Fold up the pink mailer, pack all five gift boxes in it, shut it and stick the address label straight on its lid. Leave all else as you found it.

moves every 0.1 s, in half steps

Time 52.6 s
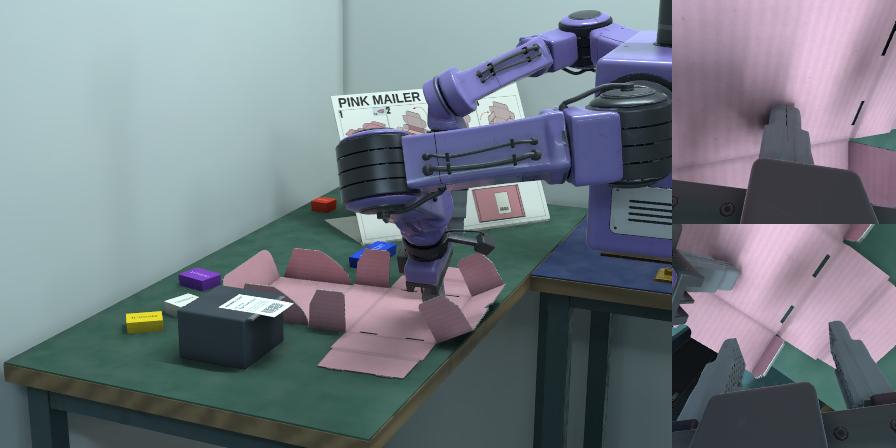C516 R542629687495599486463512592070e610559746 L538656666515590540534457584000e510575569

R451506519495454512500e492524500
R450510522497454511500 Le503516503
R447510525499454511500
R443512526499454511500
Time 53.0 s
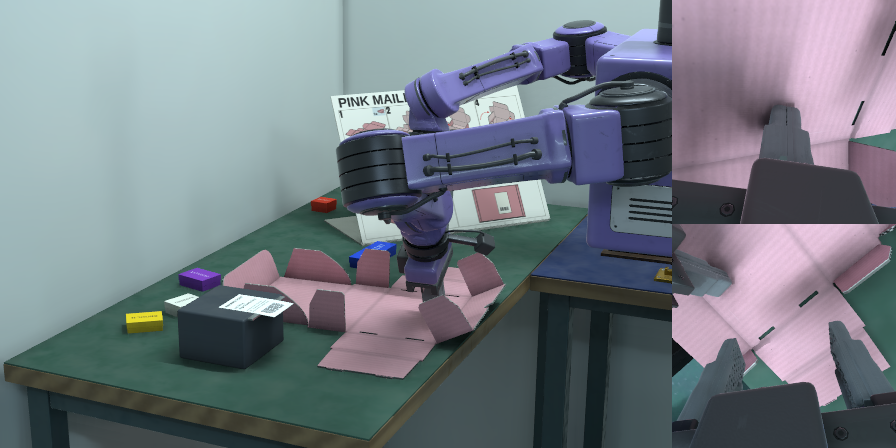C516 R533630691493598481437510577070e607563746 L538656666515590540534457584000e510575569

R439510527501454510500
R437514528503452510500
R438514529503452510500
R438516529503454510500
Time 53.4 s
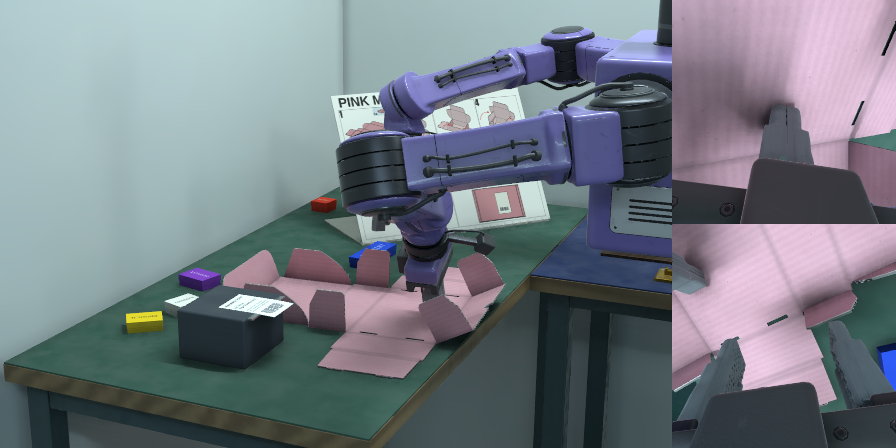C516 R524632695493598480418506557070e602565743 L538656666515590540534457584000e510576569

R439520529503456510500
R447534525505462509500
R460542521504472507500
R475538513502482506500
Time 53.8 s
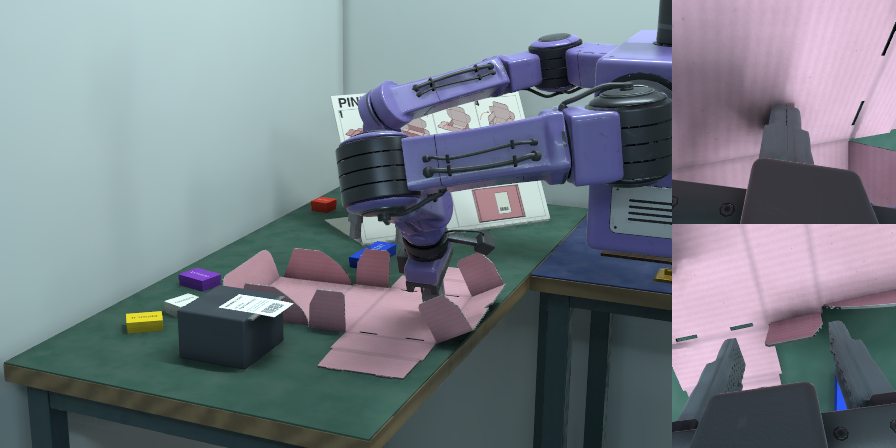C516 R516636698493598481408502540070e596568741 L538656666515590540534457584000e510576569

R488524508501492502500
hold
hold
hold
hold
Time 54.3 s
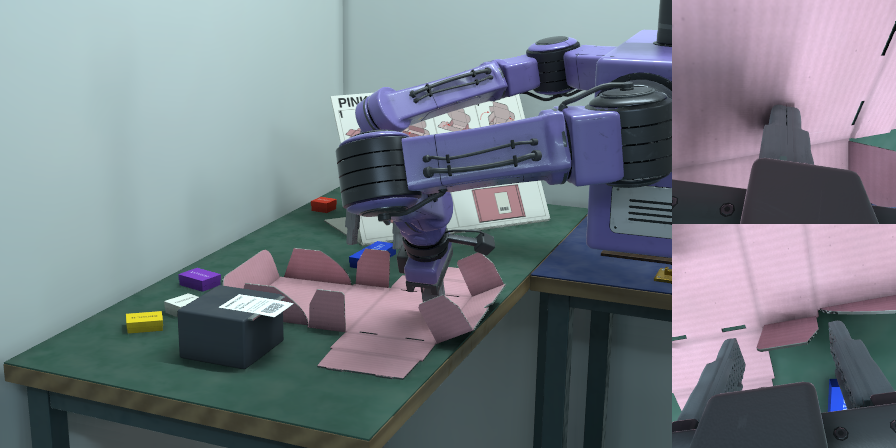C516 R515638699493598481407500537070e595569740 L538656666515590540534457584000e510576569

R497526503
R497550503501500502500e501526498
R497562503
R497554503
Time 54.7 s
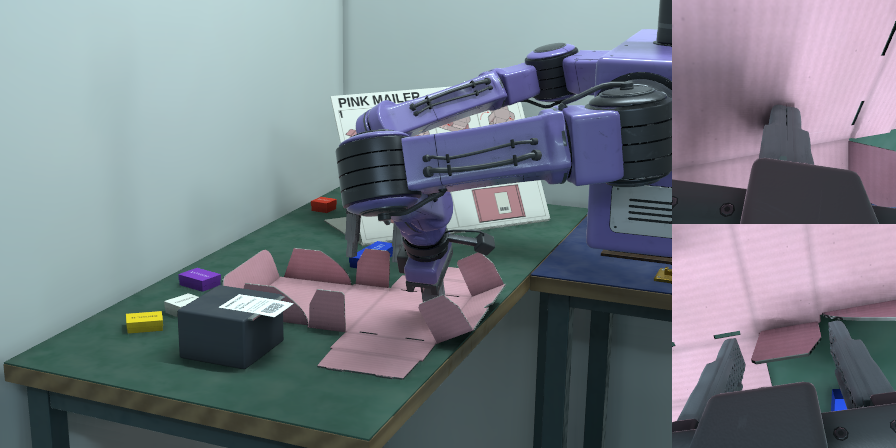C516 R515645699492598481407500537070e595572739 L538656666515590540534457584000e510575569

R497538503
R499524502
R501512502
R504506501
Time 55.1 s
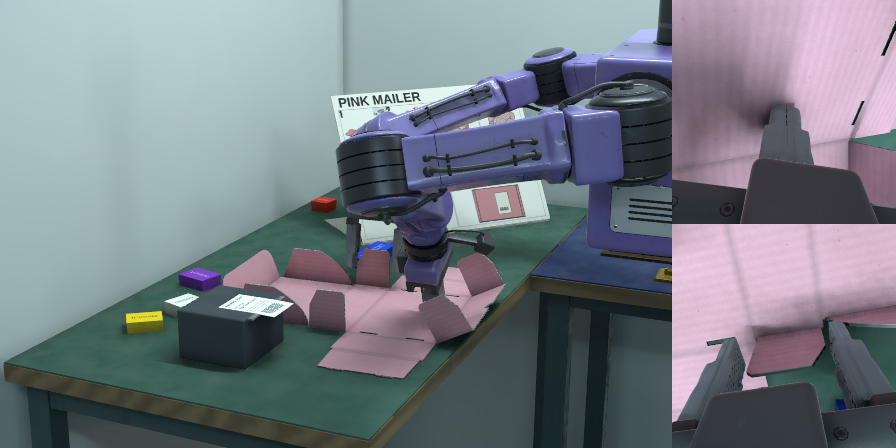C516 R515649699492598481407499537070e595574739 L538656666515590540534457584000e510575569

hold
R504502499
R502498499
R502496499
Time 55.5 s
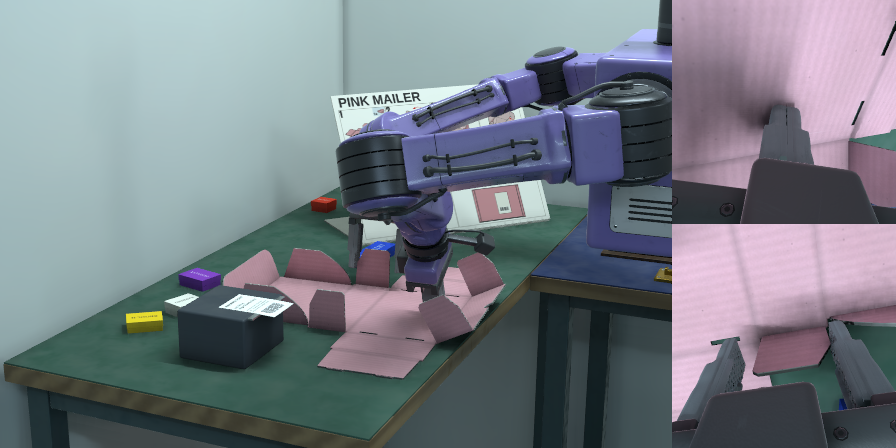C516 R516649698492598481407499537071e595574739 L538656666515590540534457584000e510575569

R504492501
R508488500
R512484497
R517480495
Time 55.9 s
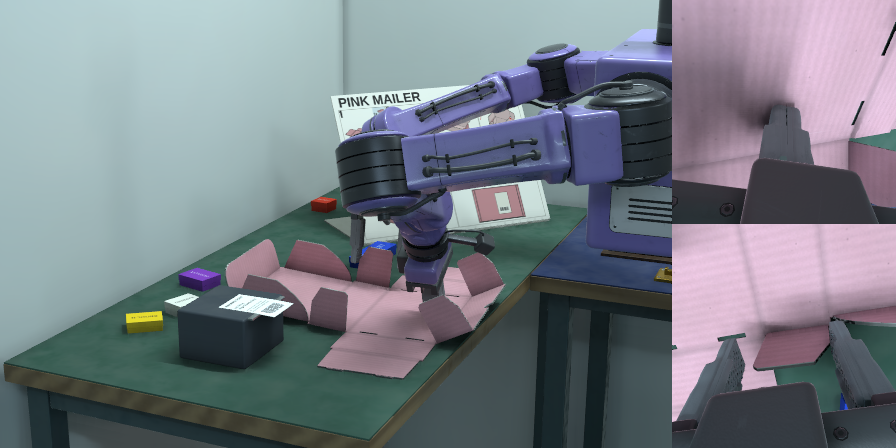C516 R517646698491598481407499537071e596573740 L538656666515590540534457584000e510575569

R523478494
R530478490
R536478488e526496514
R541482485e526496514
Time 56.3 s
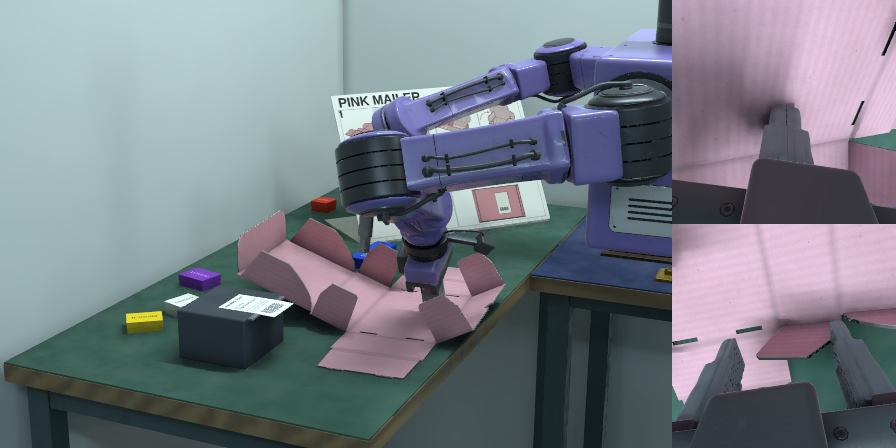C516 R521641696490598482407498537072e600570742 L538656666515590540533457584000e510575569

R547488483
R549492482
R551500482
R551506482496500495500
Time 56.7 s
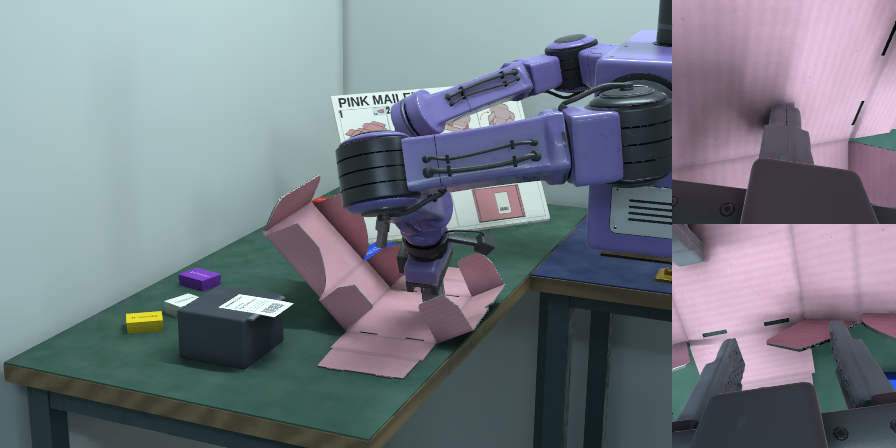C516 R527639694490598482407497537071e604569744 L538656666515590540534457584000e510576569

R547512483
R544518486
R538522488
R533522491
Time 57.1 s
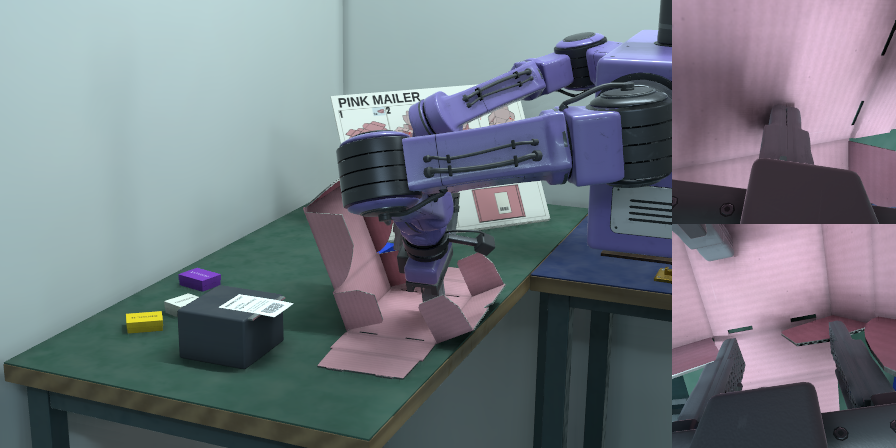C516 R535639691490598481407497537071e609568746 L538656666515590540534457584000e510576569

R525524493
R519522495
R514524498
R508526500
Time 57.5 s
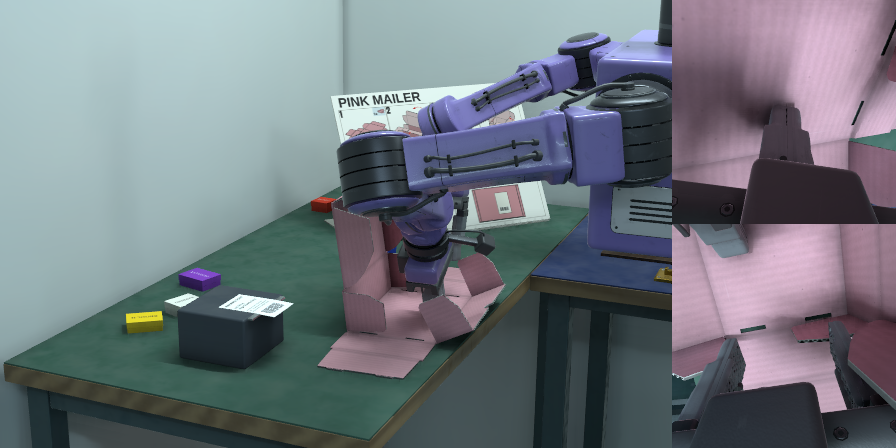C516 R538641689490598481407498537070e611569746 L538656666515590540534457584000e510576569

R506526500e499518498
R508528500e499518498
Re502516499
hold
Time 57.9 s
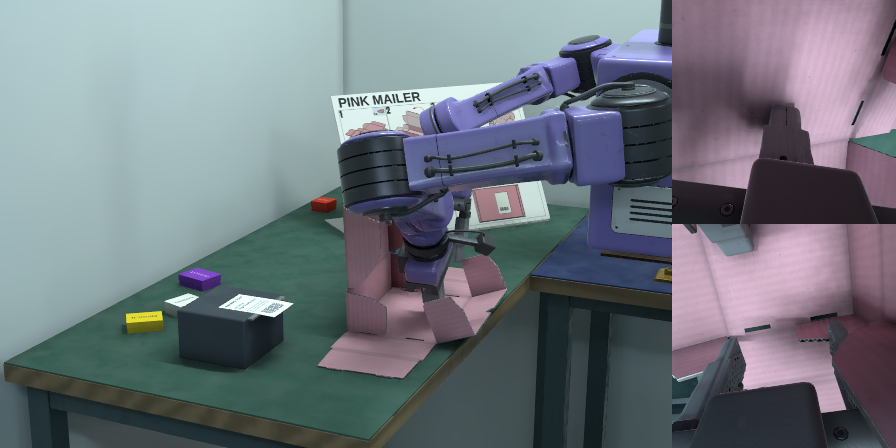C516 R539641689491598481407498537069e611570747 L538656666515590540534457584000e510576569

hold
hold
L495498495499494513500
L486472487501488527500
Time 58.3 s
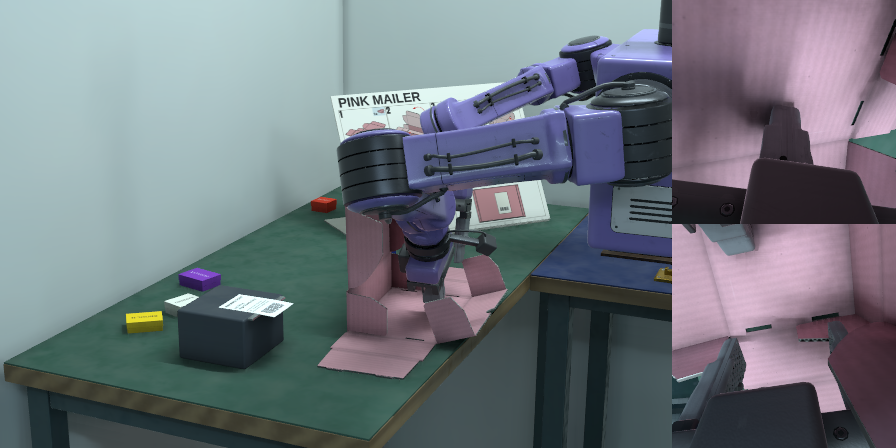C516 R540642689491598481407499537069e611570747 L538655666511591541534458584000e510575569

L478448481502484539500e495456489
L471428479503482543500
L469422484504484545500
L467424492502484547500
